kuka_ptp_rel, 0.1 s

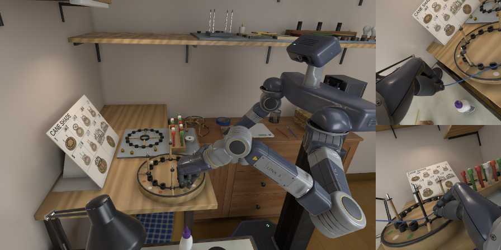R joints 23 34 -98 103 -58 -81 140, 501 33 61, 82 48 -31, 57 -67 48, 0, tips 11 42 125, 18 49 125, 6 45 64, -11 43 56, -22 41 51. L joints 61 82 -61 89 78 -74 3, 567 289 160, 12 -5 -99, -93 35 -12, 0, tips 15 -40 126, 17 -50 125, 6 -45 63, -10 -43 56, -22 -42 50. Torso joints 559. Base. Camera 634 833 639, -10 -89 -44, -99 10 3

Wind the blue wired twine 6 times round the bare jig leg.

R: PTP_REL {A1 -0.28, A2 0.17, A3 0.46, A4 0.49, A5 0.32, A6 -0.17, A7 -0.63}
L: PTP_REL {A1 -3.08, A2 3.17, A3 -0.17, A4 -3.32, A5 1.42, A6 0.84, A7 0.91}
SET_torso({t1 -3.5})
